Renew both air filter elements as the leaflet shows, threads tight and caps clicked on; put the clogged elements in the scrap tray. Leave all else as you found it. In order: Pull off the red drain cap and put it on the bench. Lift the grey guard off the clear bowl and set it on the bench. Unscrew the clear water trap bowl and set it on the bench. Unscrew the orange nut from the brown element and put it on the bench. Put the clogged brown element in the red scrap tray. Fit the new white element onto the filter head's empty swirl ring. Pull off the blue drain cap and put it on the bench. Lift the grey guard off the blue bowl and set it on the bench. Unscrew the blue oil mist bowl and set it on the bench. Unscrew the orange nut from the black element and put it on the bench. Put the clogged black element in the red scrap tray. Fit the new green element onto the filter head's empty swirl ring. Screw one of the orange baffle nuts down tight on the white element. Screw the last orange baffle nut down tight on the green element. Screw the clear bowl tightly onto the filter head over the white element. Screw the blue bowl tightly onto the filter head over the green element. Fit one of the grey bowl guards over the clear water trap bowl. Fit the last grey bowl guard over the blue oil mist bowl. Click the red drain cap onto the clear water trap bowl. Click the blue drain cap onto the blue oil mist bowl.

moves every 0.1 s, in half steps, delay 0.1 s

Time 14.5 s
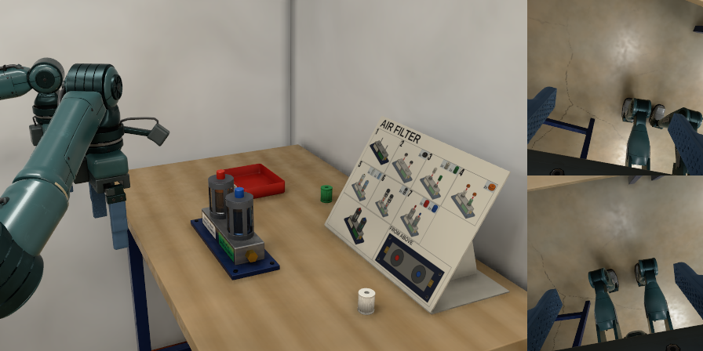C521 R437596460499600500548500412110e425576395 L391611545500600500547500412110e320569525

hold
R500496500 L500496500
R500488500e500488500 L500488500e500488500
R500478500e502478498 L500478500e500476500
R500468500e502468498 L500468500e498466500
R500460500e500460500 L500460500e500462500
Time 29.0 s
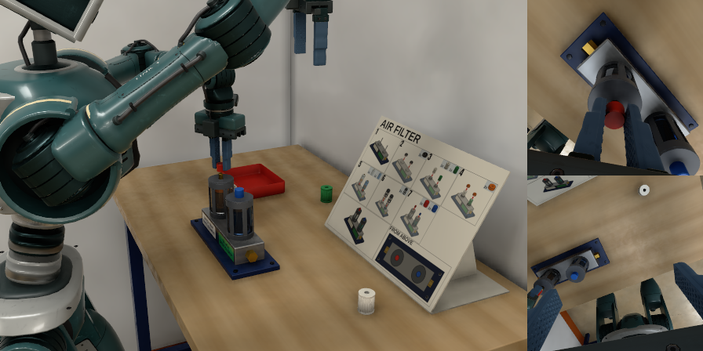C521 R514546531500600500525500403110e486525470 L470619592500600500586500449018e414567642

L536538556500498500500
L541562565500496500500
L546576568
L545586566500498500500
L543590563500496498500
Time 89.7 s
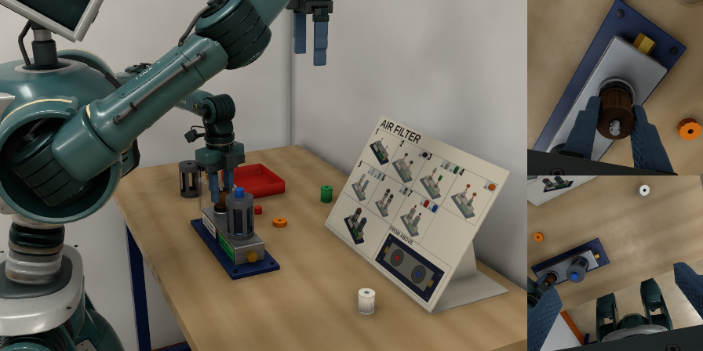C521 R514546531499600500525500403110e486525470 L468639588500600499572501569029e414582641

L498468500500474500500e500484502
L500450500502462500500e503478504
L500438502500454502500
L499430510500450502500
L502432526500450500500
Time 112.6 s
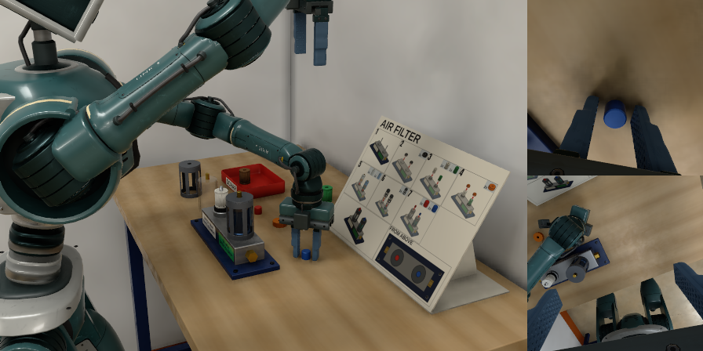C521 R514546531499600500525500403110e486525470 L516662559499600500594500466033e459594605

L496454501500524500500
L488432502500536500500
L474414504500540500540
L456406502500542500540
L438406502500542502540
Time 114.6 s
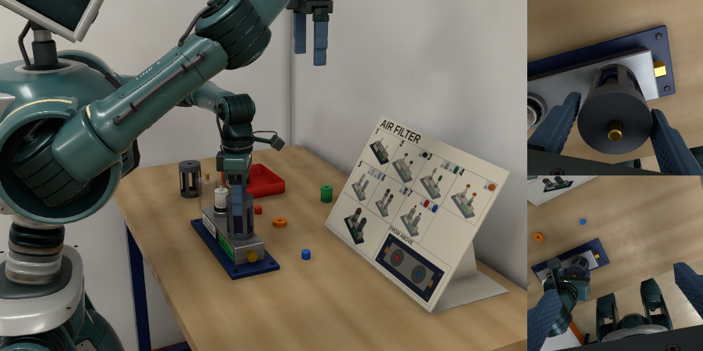C521 R514546531500600500525500403110e486525470 L480633561500600500493500400059e444581627

L500500500500500500490
L500500500500500500490
L500500500500498500490
hold
L500500500500500500500
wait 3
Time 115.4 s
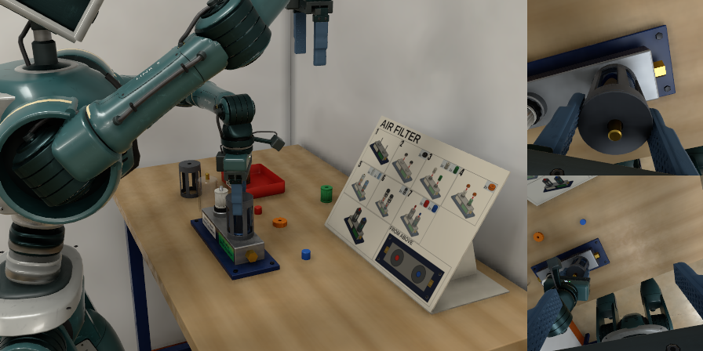C521 R514546531499600500525500403110e486525470 L480633561500600500493500400058e444581627

hold
L500484500
L500466500
L500448500
L500436500
L500430500
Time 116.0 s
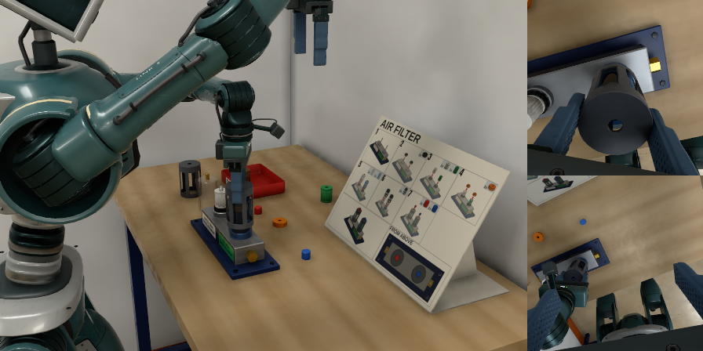C521 R514546531499600500525500403110e486525470 L480620561500600500493500400058e445576627

L500428500
L500428500e508456497
L500430498e505446495
L496448484e511450488
L492472469e519466479
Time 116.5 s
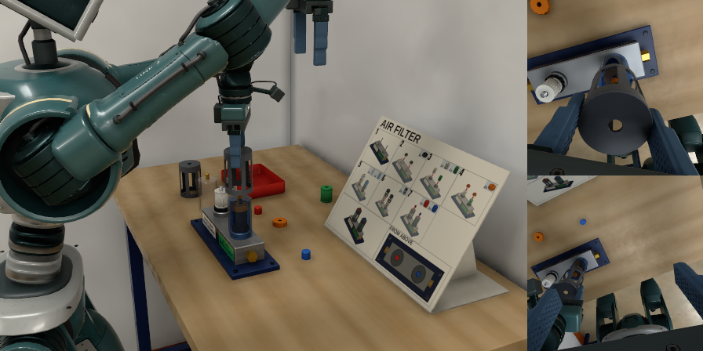C521 R514546531500600500525500403110e486525470 L479604560500600500493500400058e447564625

L485510448
L480546428
L477570418
L479580420500500500500
L478588424
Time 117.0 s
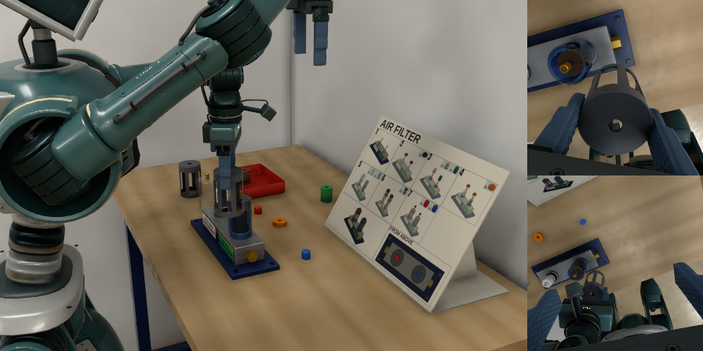C521 R514546531499600500525500403110e486525470 L474619539499600500493500400058e458568614

L478590426
L480590430
L483590438
L488578453
L492560469
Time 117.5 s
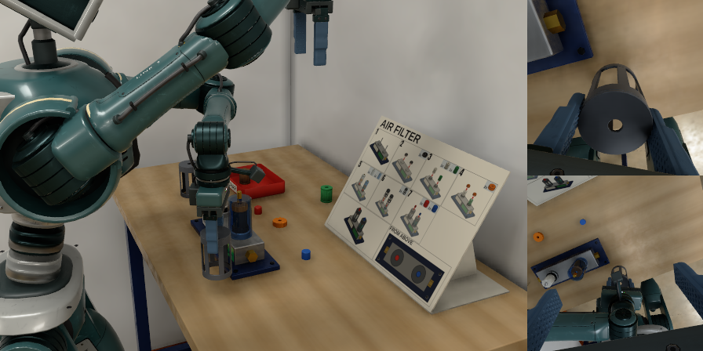C521 R514546530499600500525500403110e486525470 L469642523499600500493500400058e466582598

L496540486
L497524496
L500510500
hold
hold
L500502502500500500515
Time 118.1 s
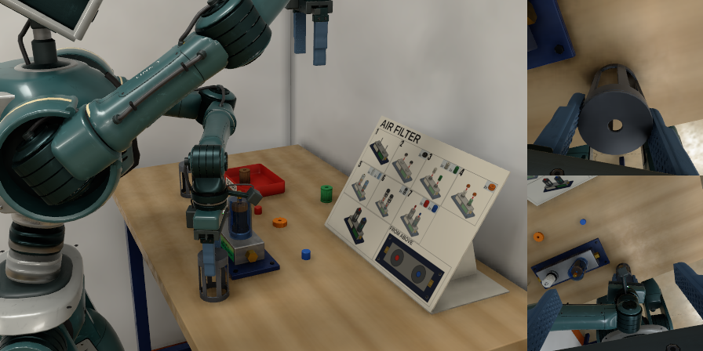C521 R514546531500600500525500403110e486525470 L469646521500600500493500400058e466586596

hold
L500500500
hold
L500490500500504500500
L500474500500510500500
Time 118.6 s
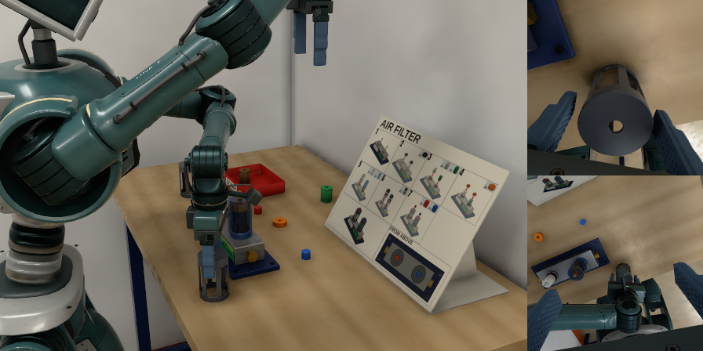C521 R514546531499600500525500403110e486525470 L469646522499600500493500400073e466585597

L503454504500516500500
L504434512500524500500
L509424535500528500492
L519422568500528500500
L527428593500528500500
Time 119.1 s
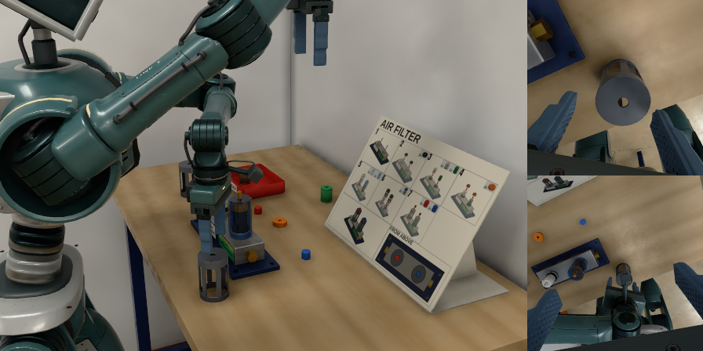C521 R514546530499600500525500403110e486525470 L470630527500600499473499404065e463574605

L529438605500528502500
L529456609502528502500
L531474609502528500500
L526502589502528500500
L516534554500528500500
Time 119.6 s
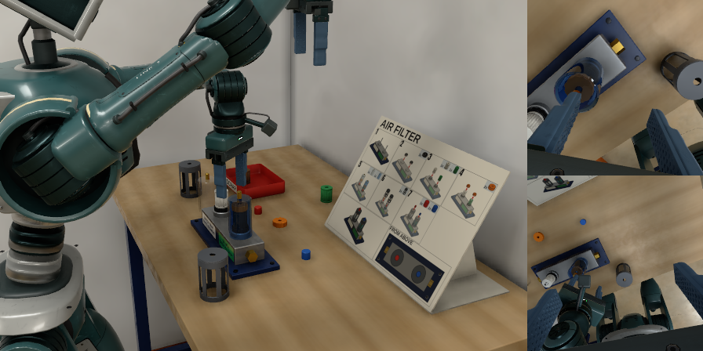C521 R514546531500600500525500403110e486525470 L479618558500600500446500416065e447569625

L507556523500528500500
L503562508502528500500
L500554502502526500500
L500538500500522500500
L500522500500514500460
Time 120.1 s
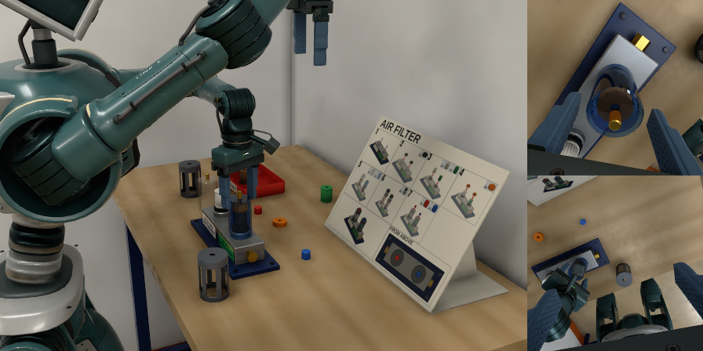C521 R514546531499600500525500403110e486525470 L480632561499600500428500431065e444576627

L500508498500504500460
L500500498500500500460
L500500500500500500460
L500500500500500500490
L500500500500500500490
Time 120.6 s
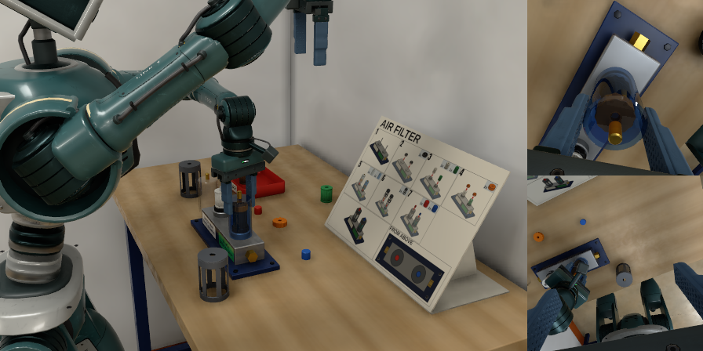C521 R514546531499600500525500403110e486525470 L480634561499600500425500434051e444576627

L500500500500500500490
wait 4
L500500500500474500500
L500500500500444500500
L500500500500414500500e500498500
L500500500500394500500
L500500500500386500500
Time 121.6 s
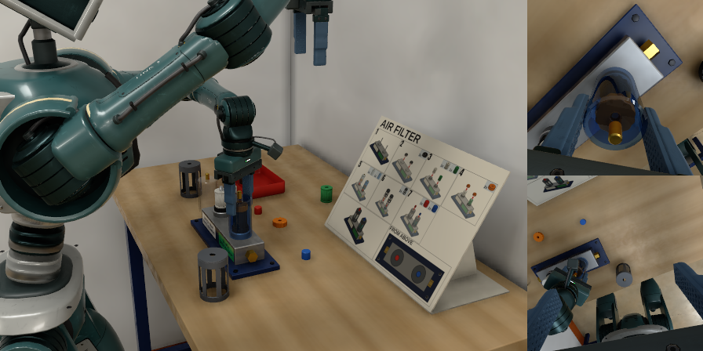C521 R514546531500600500525500403110e486525470 L480634561499600500465500406051e444577627

L500500500500384500500
L500500500502386500500
L500500500502386500500
L500500500502386500500
L500500500502386500500
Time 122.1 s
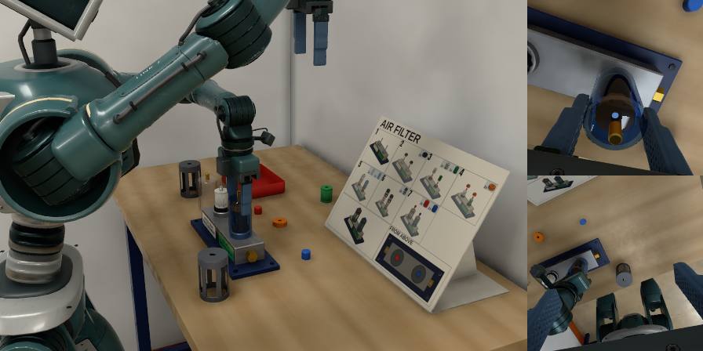C521 R514546531499600500525500403110e486525470 L480633561500600499567500426051e444580627

L500500500502384500500e502500500
L500500500502386500500
L498500500502386500500
L498500500500386500500
L498500500500386502500
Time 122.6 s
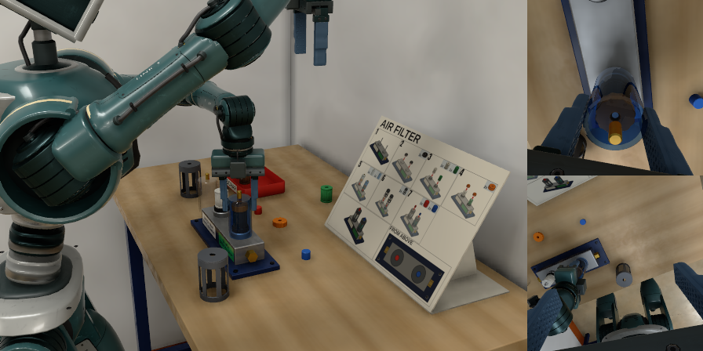C521 R515546531499600500525500403110e486525470 L480633561500600500597500525051e444581627

L498500500500386502500
L498500500500384502500
L498500500500386502500
L498500500500386502500
L498500500500386502500e500506498
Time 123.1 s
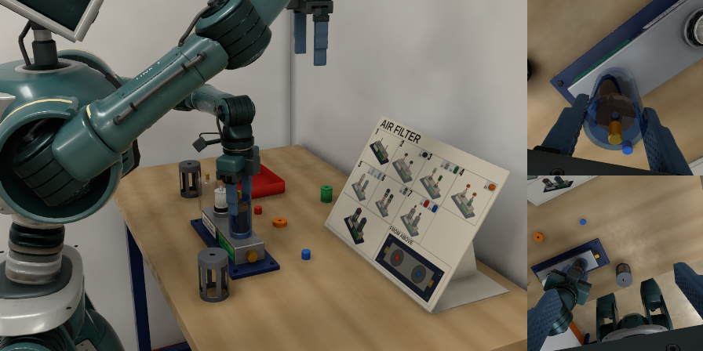C521 R514546531499600500525500403110e486525470 L480633561500600500523500597051e443584626

L498500500500384502500
L498500498500384502500
L498500498500386500500
L498500498500388500500
L498500498500386500500e500508498
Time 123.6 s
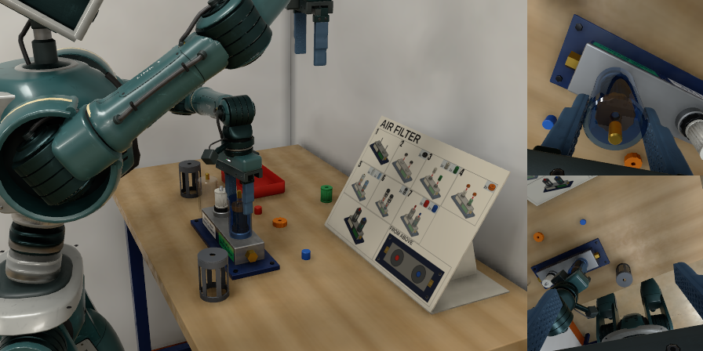C521 R515546531499600500525500403110e486525470 L480633561500600500424500565051e443587626

L498500498500390500500
L498500498500408500500
L498500498500434500514
L498500498500488500510
L500500498500542500500
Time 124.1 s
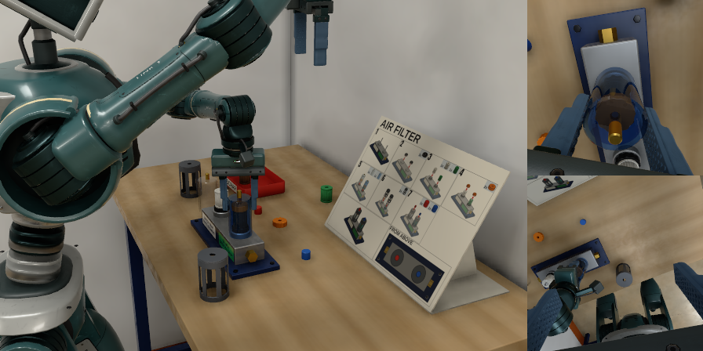C521 R514546531499600500525500403110e486525470 L480633561500600500400500491055e443589625

L502500500500582500500
L500500500500606500500
L500500500500614500500
L500500500498616500500
L500500500498616500500e501482504
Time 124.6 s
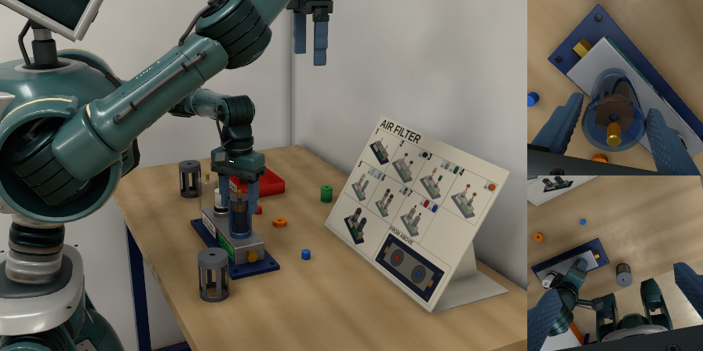C521 R514546531500600500525500403110e486525470 L480633561500600500429500570061e443586626

L500500502500614500500
L500498500500616500500
L500500500500616500500
L500500500500614500500
L500500500500614500500
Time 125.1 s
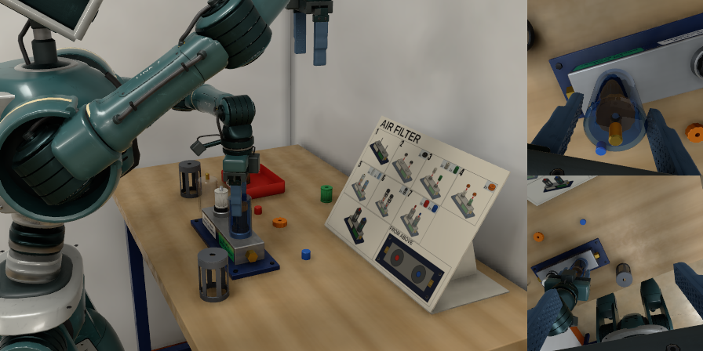C521 R514546531499600500525500403110e486525470 L480633561499600500531500595061e444583626

L502500500500616500500
L500500500500616500500
L500500500498616500500
L500500500498616500500
L500500502500616500500e502482502
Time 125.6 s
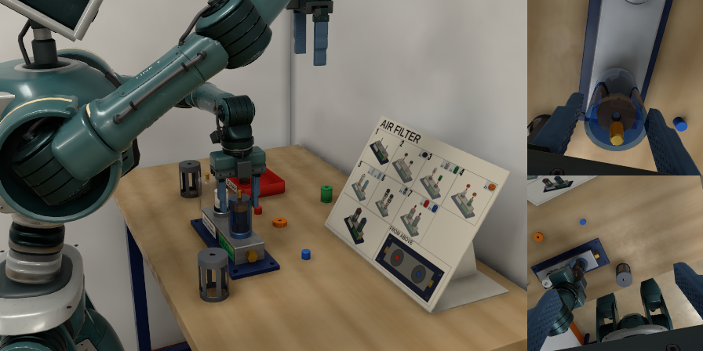C521 R514546531499600500525500403110e486525470 L480633561500600500600500505061e444581627

L500500500500616500500
L500500500500616500500
L500500500500612500500
L500500500500594500500
L500500500500564500460
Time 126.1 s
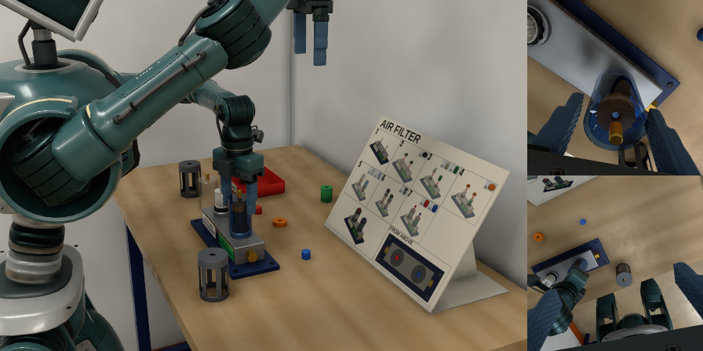C521 R514546531499600500525500403110e486525470 L480633561500600500561500421061e444578627

L500500500500510500460
L500498500500458500460
L500498500500418500460
L500498500500394500490
L500498500500386500490
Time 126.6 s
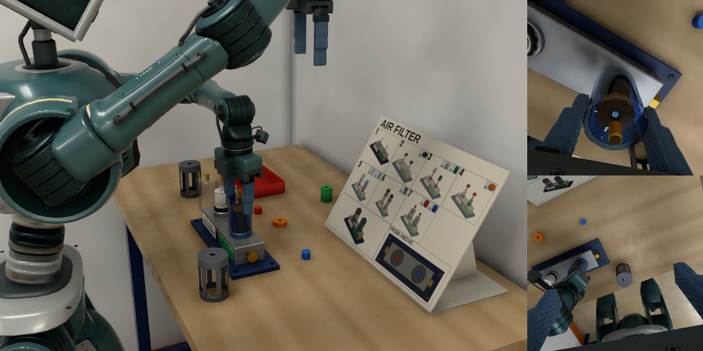C521 R514546531499600500525500403110e486525470 L480633561500600500579500439051e444580627

L500498502500384500490
L500500502500384500500e500504498
L498500502500384500500
L498500502500384500500
L498500500500384500500
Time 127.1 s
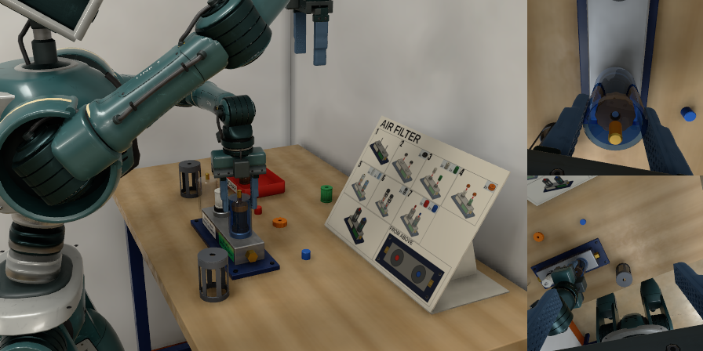C521 R515546530499600500525500403110e486525470 L480633561500600500585500553051e444582626

L498500500500386500500
L498500500500386500500e500502500
L498500500500384500500
L498500500500384500500
L498500500500384500500
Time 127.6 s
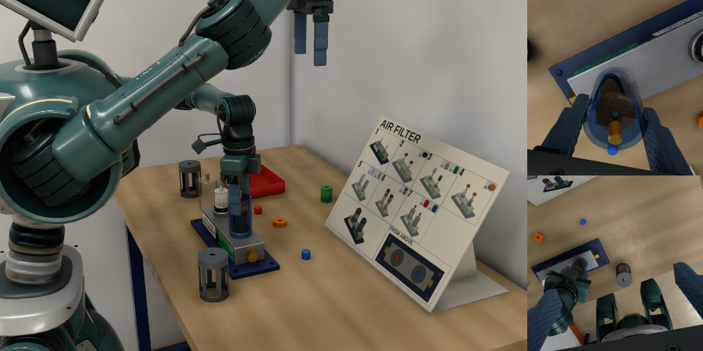C521 R514546531499600500525500403110e486525470 L480633561500600500491500600051e443584626

L498500500500386500500
L498500498500386500500
L498500498500384500500
L498500498500384500500
L498500498500388500500
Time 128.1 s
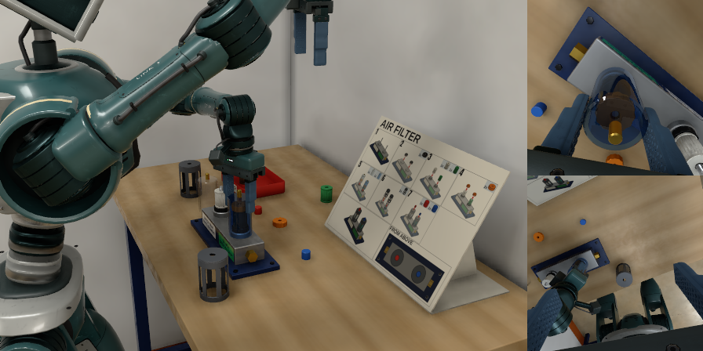C521 R514546531499600500525500403110e486525470 L480633561500600500412500547051e443587626

L498500498500408500500e500504498
L498500498500432500500
L498500498500462500500
hold
L500500498500498500500
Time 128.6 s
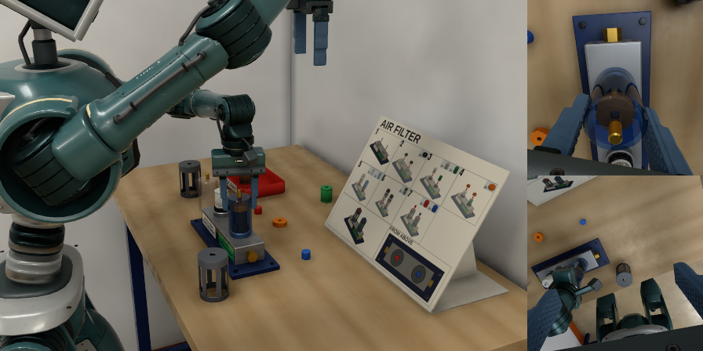C521 R514546531499600500525500403110e486525470 L480633561500600500401500485051e443588625

hold
hold
L500500498500528500515
L500500498500556500510
L500500498500582500500
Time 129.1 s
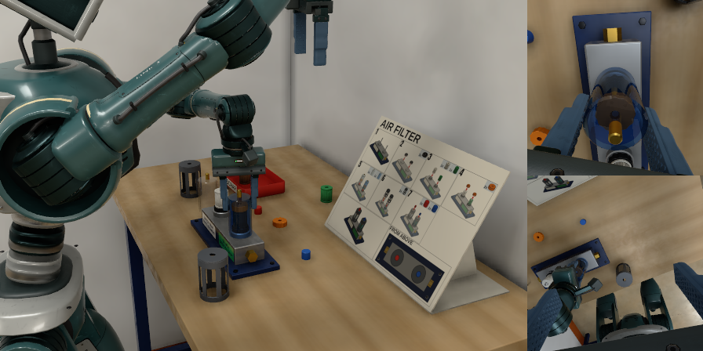C521 R514546531499600500525500403110e486525470 L480633561500600500400500498058e443588625

L500500500500602500500
L500500502500610500500
L500500500500610500500
L500500500500610500500
L500500500500612500500
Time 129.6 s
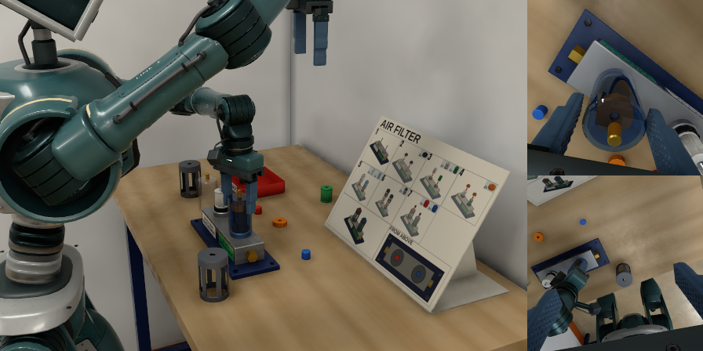C521 R514546531499600500525500403110e486525470 L480633561500600500451500587061e443586626

L500500500500612500500
L500500500500610500500e501486504
L500500500500610500500
L500498500500612500500
L500500500498612500500
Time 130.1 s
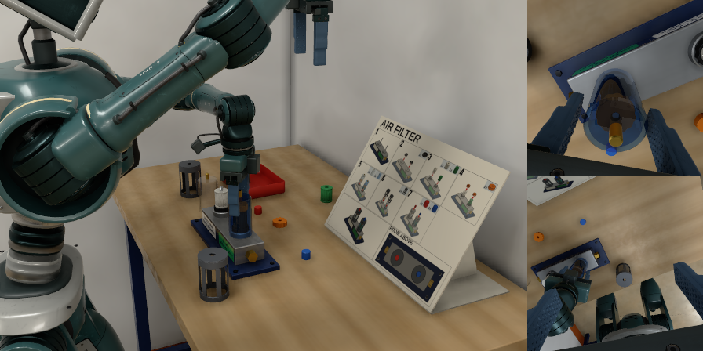C521 R514546531500600500525500403110e486525470 L480633561500600500543500590061e444583626

L500500500498610500500
L500500502500610500500
L500500502500610500500
L500500500500610500500e502486502
L500500500500612500500
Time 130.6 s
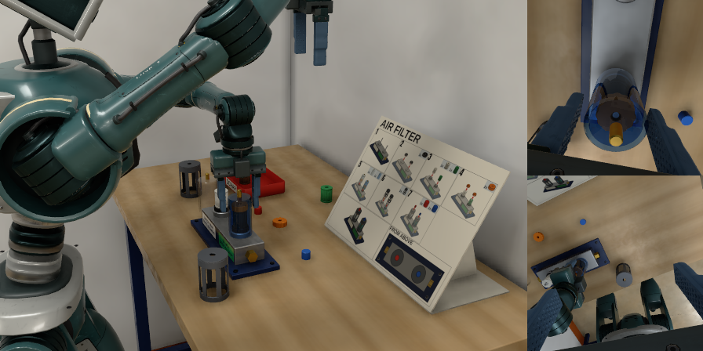C521 R514546531499600500525500403110e486525470 L480633561500600500600500507061e444580627

L500500500500612500500
L500500500500610500500
L500500500500610500500
L500500500500612500500
L500500500500612500500
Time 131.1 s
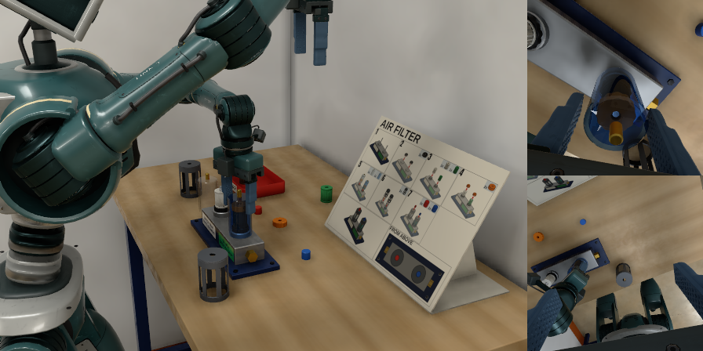C521 R514546531499600500525500403110e486525470 L480633561500600500545500411061e444578627

L500500500500608500500
L500500500500590500500
L500500500500562500460
L500500500500510500460e502490500
L500500500500460500460e502496498
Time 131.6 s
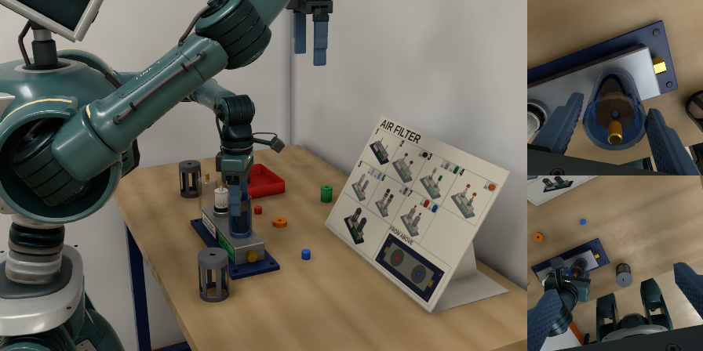C521 R514546531499600500525500403110e486525470 L480633561500600500480500402052e444577627

L500498500500420500490
L500498500500398500490
L500498500500390500490
L500498500500388500500
L500498500500388500500
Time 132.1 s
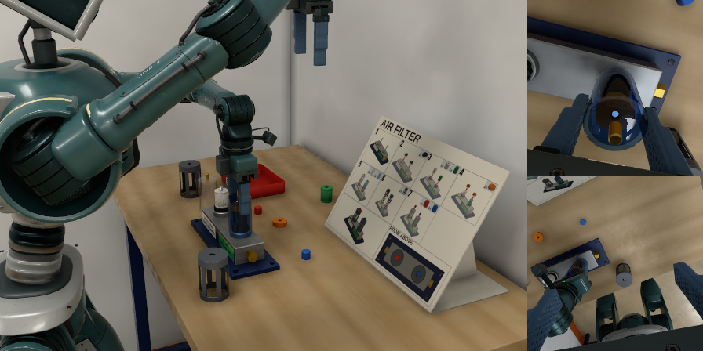C521 R514546531499600500525500403110e486525470 L480633561500600500560500420051e444579627

L500500500500388500500e500502500
L500500500500388500500
L500500500500388500500
L498500500500390500500
L498500500500388500500
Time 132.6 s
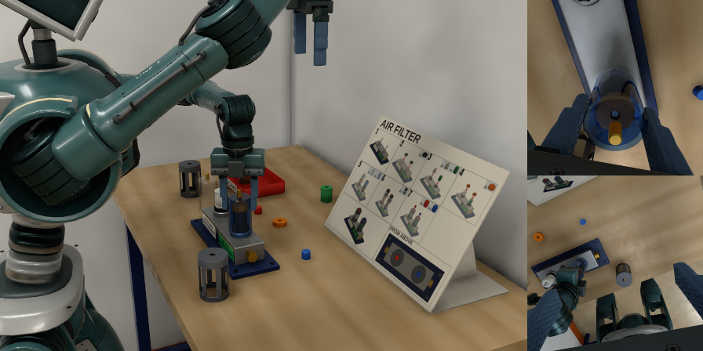C521 R514546531499600500525500403110e486525470 L480633561500600500599500513051e444581626

L498500500500388500500
L498500500500388500500e498502502
L498500500500388500500
L498500500500388500500
L498500500500388500500
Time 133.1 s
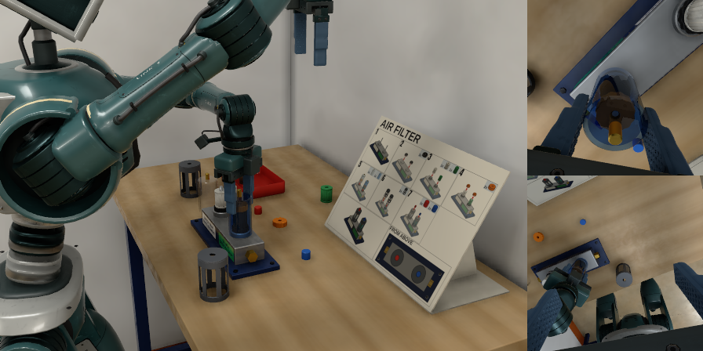C521 R514546531499600500525500403110e486525470 L480633561500600500536500593051e444583626

L498500500500388500500
L498500500500388500500
L498500498500390500500
L498500498500390500500
L498500498500388500500
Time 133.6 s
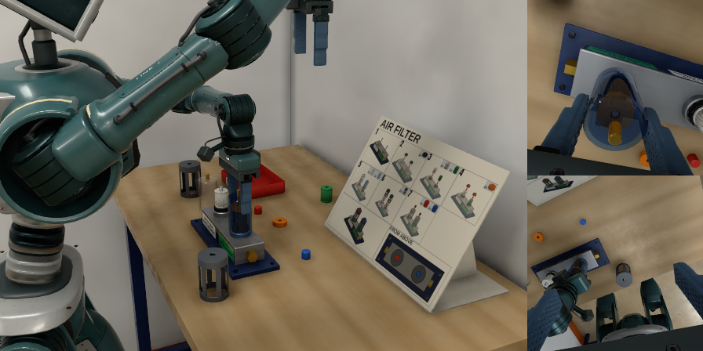C521 R514546531499600500525500403110e486525470 L480633561500600500428500570051e443586626

L498500498500388500500e500506498
L498500498500392500500
L498500498500410500500
L498500498500434500500
L500500498500464500500
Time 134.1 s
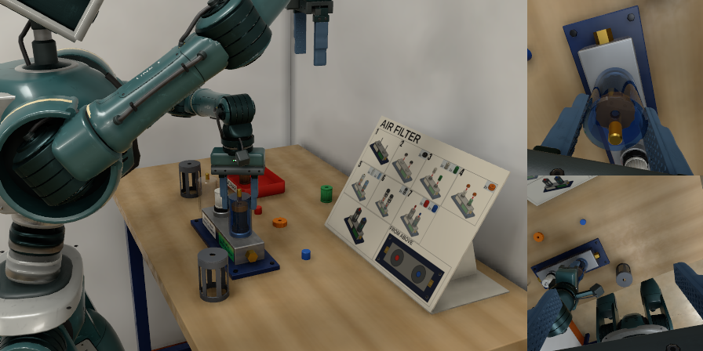C521 R514546531499600500525500403110e486525470 L480633561500600500400500493051e443588626

L500500498500488500500
hold
hold
L500500498500526500514
L500500498500556500510
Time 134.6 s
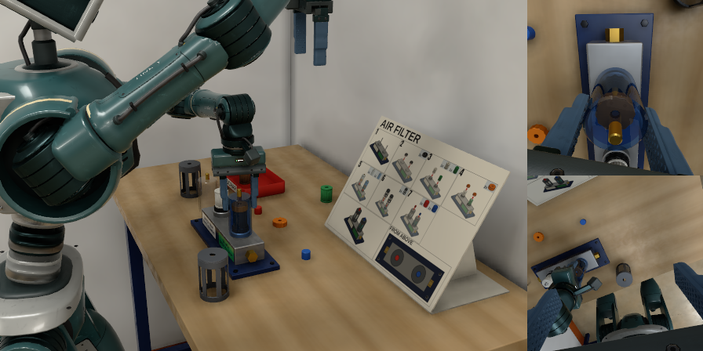C521 R514546531499600500525500403110e486525470 L480633561500600500401500485051e443588625

L500500498500584500500
L500500500500602500500
L500500502500610500500
L500500502500610500500
L500500500500610500500e503480504
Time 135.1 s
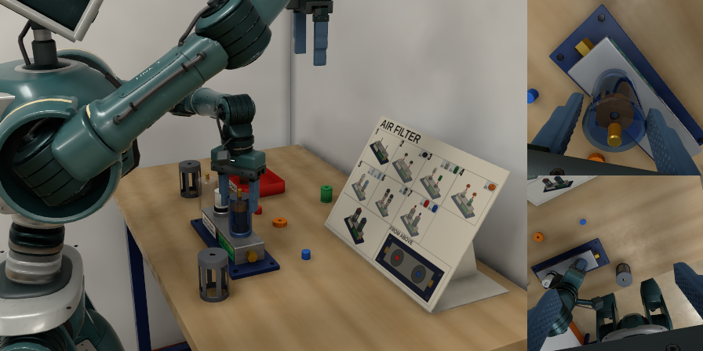C521 R514546531499600500525500403110e486525470 L480633561500600500433500574061e443586626

L500500500500612500500
L500498500500612500500
L500500500500612500500
L500500500500610500500
L500500500498610500500
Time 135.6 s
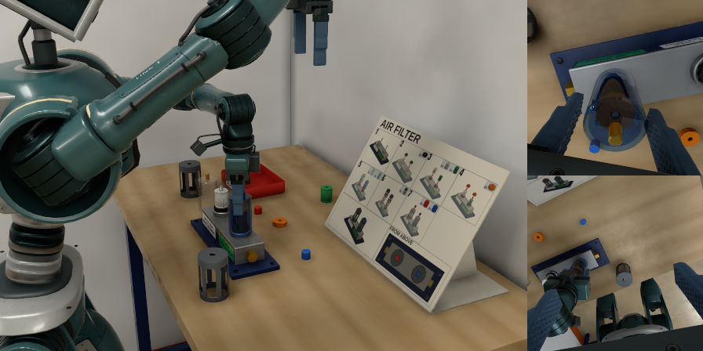C521 R514546531499600500525500403110e486525470 L480633561499600500532500595061e444583626

L500500500498610500500
L500500500500612500500
L500500500500612500500
L500500500500612500500
L500500500500612500500
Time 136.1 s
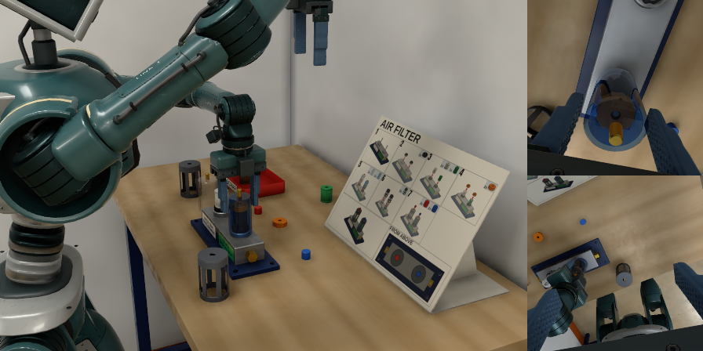C521 R514546531499600500525500403110e486525470 L480633561500600500598500518061e444581626

L500500500500612500500e501484504
L500500500498612500500
L500500500498610500500
L500500500500610500500
L500500500500612500500
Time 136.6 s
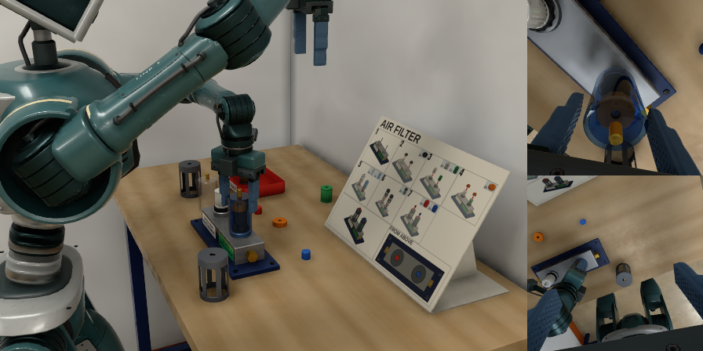C521 R514546531499600500525500403110e486525470 L480633561500600499572500430061e444578627

L500500500500612500500
L500500500500608500500
L500500500500590500500
L500500500500562500460
L500500500500510500460
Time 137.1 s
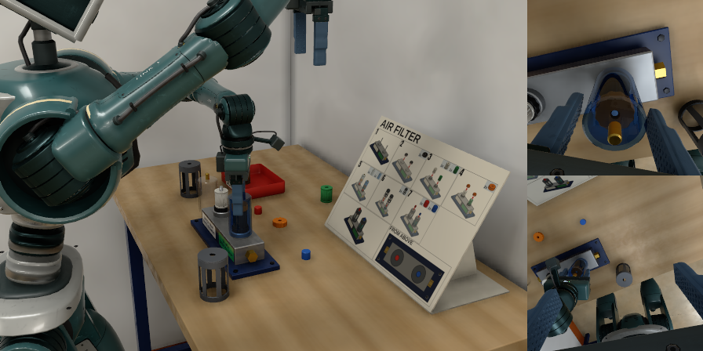C521 R514546531500600500525500403110e486525470 L480633561500600500486500401060e444577627

L500498500500460500460
L500498500500420500490
L500498500500398500490e500500500
L500498500500390500490
L500498500500388500500
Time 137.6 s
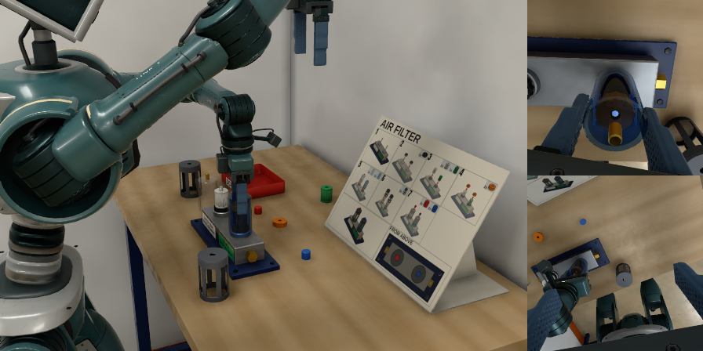C521 R514546531500600500525500403110e486525470 L480633561500600500551500414051e444578627

L500498500500388500500
L500498500500388500500
L500498500500388500500
L500498500500390500500e500500500
L498498500500390500500
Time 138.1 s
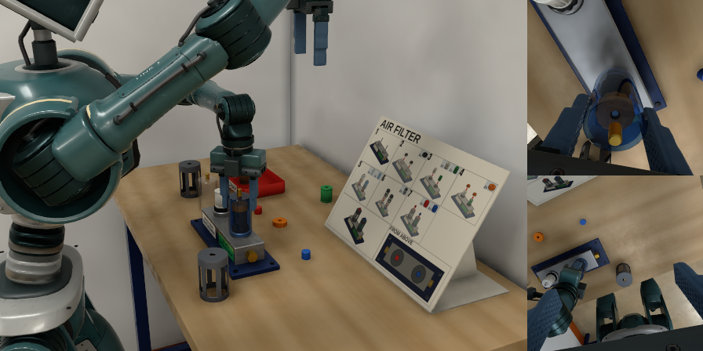C521 R514546531499600500525500403110e486525470 L480633561500600500600500493051e444580627

L498498500500388500500
L498496500500388500500
L498496500500388500500
L498496500500388500500
L498496500500388500500
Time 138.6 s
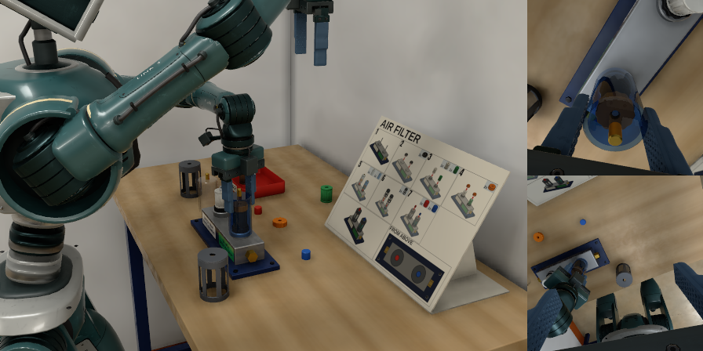C521 R515546531499600500525500403110e486525470 L480632561500600500555500584051e444582626

L498496500500388500500
L498496500500388500500e500502500
L498496500500390500500
L498496500500390500500
L498496500500388500500
